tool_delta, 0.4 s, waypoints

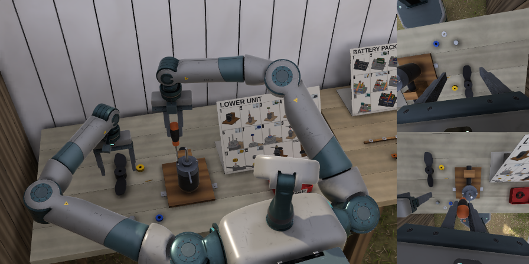R -116 1114 1135, 0 100 0, 100 0 2, 29. L -327 1259 1100, 0 100 0, -98 0 -18, 98. Camera 2287, -2 70 71, 100 3 0

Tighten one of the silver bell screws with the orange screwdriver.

R502503500501500380472 L500500500
